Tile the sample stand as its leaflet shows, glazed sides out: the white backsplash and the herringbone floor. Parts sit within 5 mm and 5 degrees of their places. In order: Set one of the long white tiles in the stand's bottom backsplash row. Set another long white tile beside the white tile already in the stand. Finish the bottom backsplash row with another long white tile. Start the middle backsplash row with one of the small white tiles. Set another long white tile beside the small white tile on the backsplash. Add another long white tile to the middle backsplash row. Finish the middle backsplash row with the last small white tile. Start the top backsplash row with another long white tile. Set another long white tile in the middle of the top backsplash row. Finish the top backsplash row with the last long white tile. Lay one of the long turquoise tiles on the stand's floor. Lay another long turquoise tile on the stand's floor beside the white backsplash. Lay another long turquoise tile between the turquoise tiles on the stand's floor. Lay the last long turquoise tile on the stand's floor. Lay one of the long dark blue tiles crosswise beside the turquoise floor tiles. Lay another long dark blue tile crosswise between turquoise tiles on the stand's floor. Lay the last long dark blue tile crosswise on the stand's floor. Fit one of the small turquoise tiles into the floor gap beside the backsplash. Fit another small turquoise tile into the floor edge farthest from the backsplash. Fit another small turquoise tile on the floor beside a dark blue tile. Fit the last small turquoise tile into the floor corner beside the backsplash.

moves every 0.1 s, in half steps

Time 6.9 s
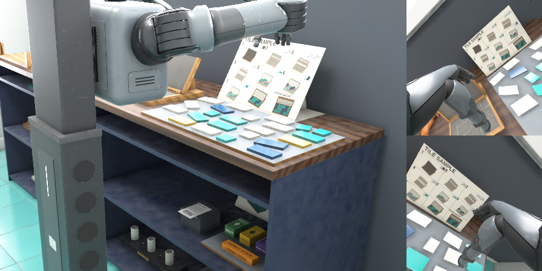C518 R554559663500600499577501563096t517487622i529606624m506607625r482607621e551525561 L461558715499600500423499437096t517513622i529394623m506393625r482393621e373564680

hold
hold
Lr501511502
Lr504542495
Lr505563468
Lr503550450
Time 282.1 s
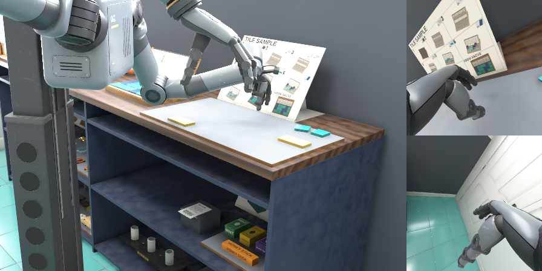C518 R505550470499600499599501487096t517487622i529606623m506607625r482607621e393505463 L553616673501600504462503408054t517488624i527418625m506418625r487460567e459599655

hold
hold
L503500499
L516500487
L533502472
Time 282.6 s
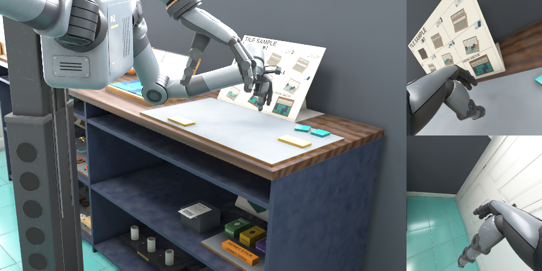C518 R504550470499600499599501487096t517487622i529606623m506607625r482607621e393505463 L555616671501600504462503408054t517488624i527418625m506418625r487460567e460599654

L555502455497500501500
L574502442
L584502433497502501500
L584504433497502501500
L583506435497502501500
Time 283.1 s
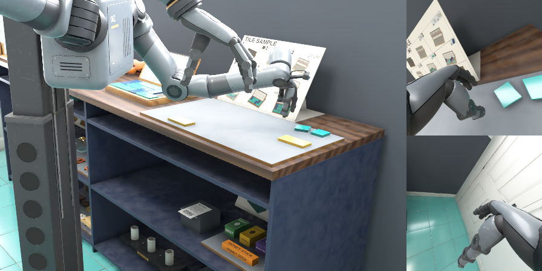C518 R505550470499600499599501487096t517487622i529606623m506607625r482607621e393505463 L576617654499600501461501408054t517488624i527418625m506418625r487460567e478593644

L576510440
L555518455496500498500
L532524474
L513520490
hold
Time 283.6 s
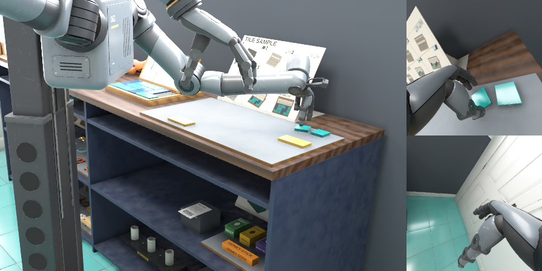C518 R504550470499600499599501487096t517487622i529606623m506607625r482607621e393505463 L587621646499600500461499408054t517488624i527418625m506418625r487460567e489585637

L499502502
hold
L501502498
hold
hold
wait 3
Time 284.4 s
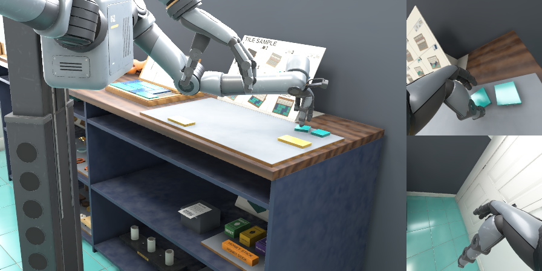C518 R505550470499600499599501487096t517487622i529606623m506607625r482607621e393505463 L587622646499600500461499408054t517488624i527418625m506418625r487460567e489585637

L499500502
hold
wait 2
L497510501502502501500
L496520500503504499500
L496524498
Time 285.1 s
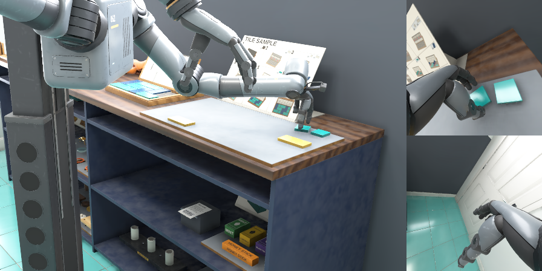C518 R504550470499600499599501487096t517487622i529606623m506607625r482607621e393505463 L586624646500600501459501409054t517488624i527418625m506418625r487460567e488586637

L499522497
L500514500
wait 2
Lt500497500i500503500m500503500
Lt500491500i499508500m500509500
Lt500488500i499512500m500513500
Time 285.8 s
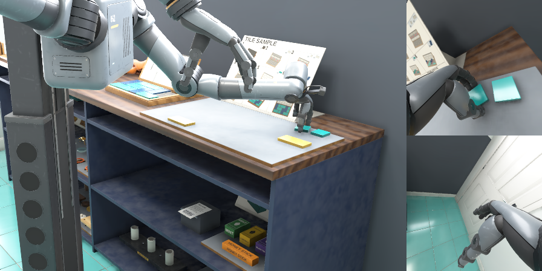C518 R504550470499600499599501487096t517487622i529606623m506607625r482607621e393505463 L586627646500600501459501409047t517485624i526421625m506422625r487460567e487587637

Lt500496500i500505500m500505500
L498502499i500499500m500500499r500500499
Lt501491498i500500499m500501498r500500497
Lt501488498i500502499m500503498
Lt501490499r500500497
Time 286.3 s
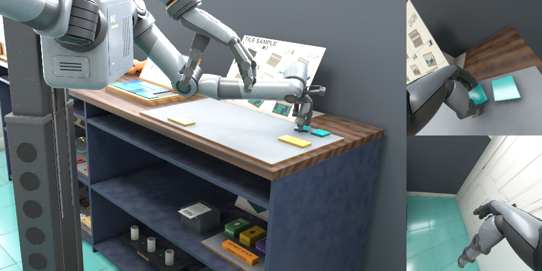C518 R504550470499600499599501487096t517487622i529606623m506607625r482607621e393505463 L586627646500600501459501409044t517483623i526422624m506423624r487460564e487587637

Lt501490499i499507500m500507499r500500497
Lr500500497
Lr500500497
Lt500492499i500504499m500504499
Lt500497500i500501500m500501500r500500501
Lt500501500i500499500m500499500
Li500498500m500498500
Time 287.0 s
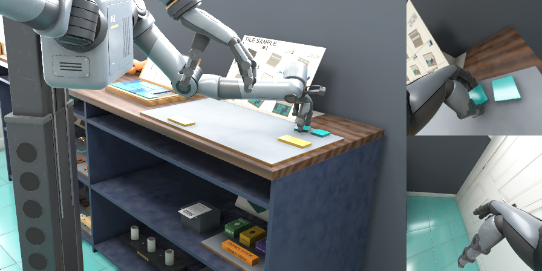C518 R504550470499600499599501487096t517487622i529606623m506607625r482607621e393505463 L586627646500600501459501409046t517485624i526422625m506422625r487460561e487587637

Lt500501500i500498500m500498500
Lt500502500i500497500m500497500
Lt500504500i500496500m500496500
Lt500504500i500497500m500496500
Lm500496500
Lt500501500
hold
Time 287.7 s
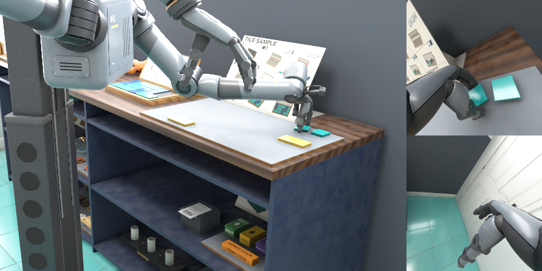C518 R504550470499600499599501487096t517487622i529606623m506607625r482607621e393505463 L586627646500600501459501409055t517489624i527418625m506416625r487460561e487587637

L502502501
L502504501t500497500i500503500m500502500r500500505
Lt500491500i499508500m500508500
Lt500488500i499512500m500512500
Lt500489500i499511500m500512500
L499506502t501499500i500501500m500499500
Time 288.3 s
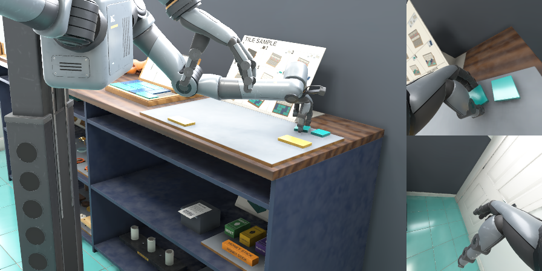C518 R504550470499600499599501487096t517487622i529606623m506607625r482607621e393505463 L586627646500600501459501409044t516485624i526425626m506425625r487460566e487587637

Lt501494499i500502499m500499499r500500499
Lt502489498i500503498m500501498r500500497
Li500505499m500504499
Lt501488498i499507499m500505499r500500497
Lt501489499r500500497
Lr500500497
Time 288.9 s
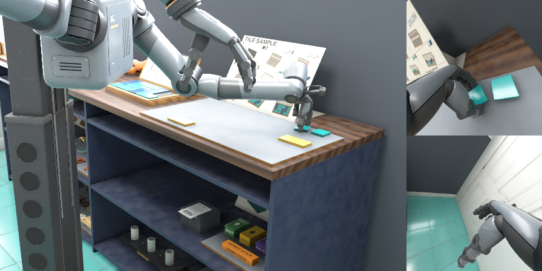C518 R504550470499600499599501487096t517487622i529606623m506607625r482607621e393505463 L586627646500600501459500409044t516484623i526424625m506424624r487460563e487587637

Lr500500497
hold
L500502500r500499497
L497484501
L493462506500502500500e498500514
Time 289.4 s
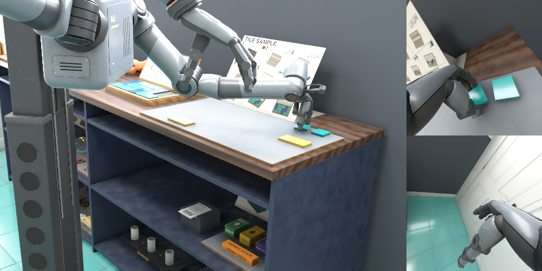C518 R505550470499600499599501487096t517487622i529606623m506607625r482607621e393505463 L586626646500600501459500409044t516484624i526424625m506424624r487459558e487587637

L469452522499508502500r500499499
L442456541497514501500
L425472556497518501500
L419488562497520503500
L416496563497522503500
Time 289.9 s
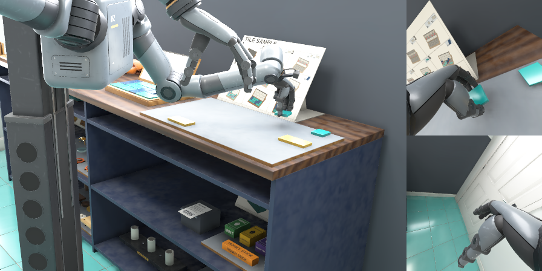C518 R504550470499600500599501487096t517487622i529606623m506607625r482607621e393505463 L568617658498600498445497416044t516484624i526424625m506424624r487458557e473595648

L417496561497522503500
L417496561498522504500e417516550
L417496561498522504500e415510549
L414496562497522503500
L415498560496522505500
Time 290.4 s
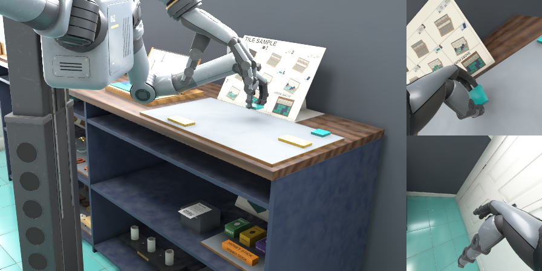C518 R504550470499600500599501487096t517487622i529606623m506607625r482607621e393505463 L547616673495600496430494428044t516484624i526424625m506424624r487458557e449600661

L417498561497516503500
L417498561499508502500
L415498560499504502500
L415498560
L417496561
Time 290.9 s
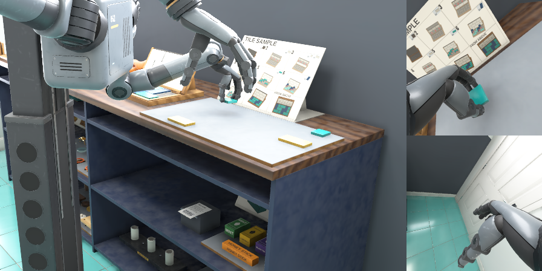C518 R504550470499600500599501487096t517487622i529606623m506607625r482607621e393505463 L524615690493600495424492435044t516484624i526424625m506424624r487458557e426598665

L417496561e423482503
L416498558
L415498560
L415498560
L417496561
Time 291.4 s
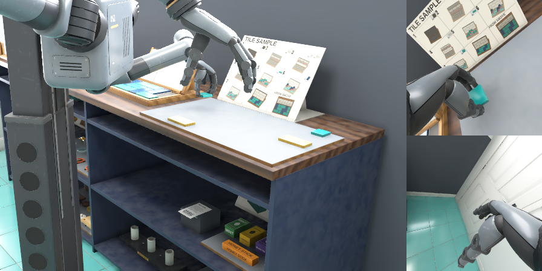C518 R504550470499600499599501487096t517487622i529606623m506607625r482607621e393505463 L499615708493600495425491435044t516484624i526424625m506424624r487458557e406593663

L415496560
L415498560502500501500
L417498561
L414496562
L415498560
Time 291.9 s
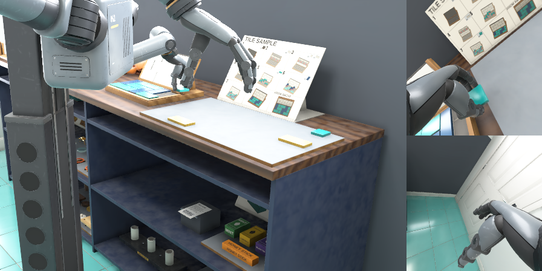C518 R504550470499600499599501487096t517487622i529606623m506607625r482607621e393505463 L475614724493600495424492435044t516484624i526424625m506424624r487458557e392586660

L415500560
L417502559
L426510554
L447522539
L470528520
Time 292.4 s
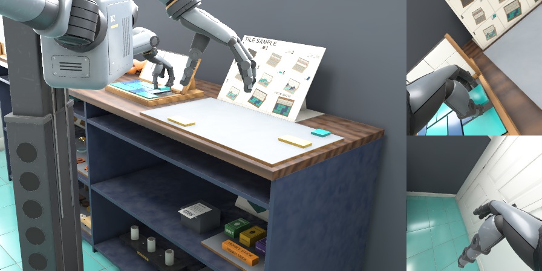C518 R504550470499600499599501487096t517487622i529606623m506607625r482607621e393505463 L457617738493600495425492435044t516484624i526424625m506424624r487458557e385581658

L489522506
hold
L503502499
hold
L500500500
hold
Lt500489498r500499499
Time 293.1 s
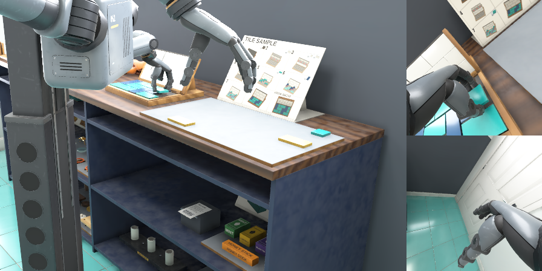C518 R504550470499600499599501487096t517487622i529606623m506607625r482607621e393505463 L456619738493600495425492435044t516484624i526424625m506424624r487458557e385581657

hold
hold
hold
hold
L501504498
L501510498
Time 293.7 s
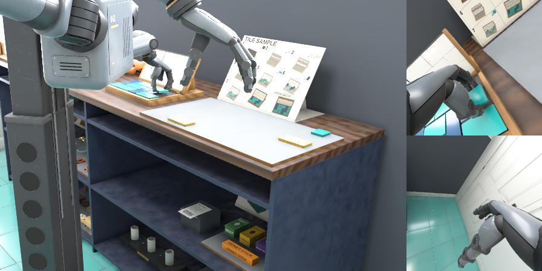C518 R504550470499600499599501487096t517487622i529606623m506607625r482607621e393505463 L456619738493600495425492435044t515484623i526424625m506424624r486457556e385581657

L501510498
L501508498t501491499i500504499m500503499
L500506500t500497500i500501500m500501500
L500502500t500501500i500499500m500499500
Lt500501500i500499500m500499500
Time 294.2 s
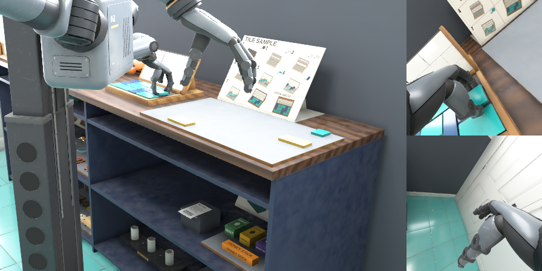C518 R504550470499600499599501487096t517487622i529606623m506607625r482607621e393505463 L456621738493600495425492435046t515485623i526423625m506423624r486457556e385582657

Lt500502500i500498500m500498500
Lt500502500i500498500m500498500
Lt500502500i500497500m500498500r500500501
Lt501501500r500501505
Lm500499500
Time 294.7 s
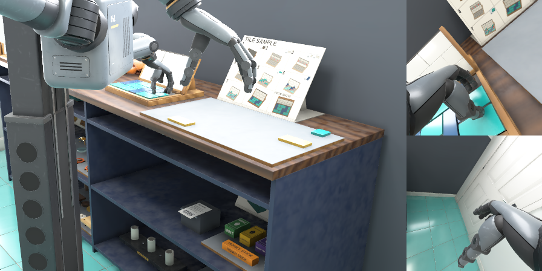C518 R504550470499600499599501487096t517487622i529606623m506607625r482607621e393505463 L456621738493600495425492435051t515487623i527420625m506420624r486457558e385582657

Lt501500500r500501505
Lr500501505
Lr500501505
Lr500501504
L500496500
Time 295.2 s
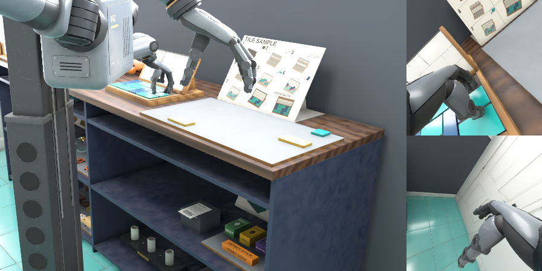C518 R504550470499600499599501487096t517487622i529606623m506607625r482607621e393505463 L456621738493600495425492435051t516487623i527420625m506420624r487459566e385582657

L503482499
L511466494t501501500i500498500m500498500
L538464475
L564474455
L580488442
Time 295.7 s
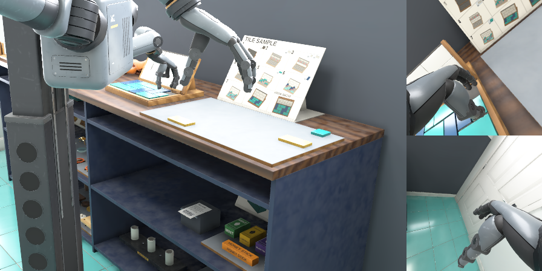C518 R504550470499600499599500487096t517487622i529606623m506607625r482607621e393505463 L464614732493600495425492435054t517488623i527418625m506418624r487460567e386582658

L586496438
L585500440
L586502438501500498500
L586502438
L586502438501498498500
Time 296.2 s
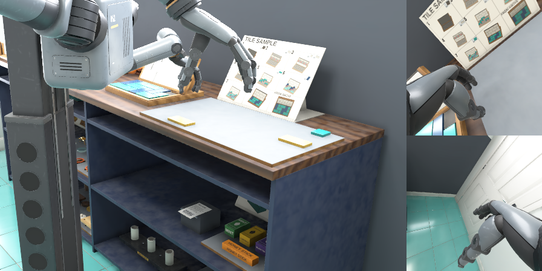C518 R504550470499600499599501487096t517487622i529606623m506607625r482607621e393505463 L485614717494600496425492434054t517488623i527418625m506418624r487460567e397590660

L586502438
L586502438501500498500
L586502438501500498500
L584502437
L586500438501498498500
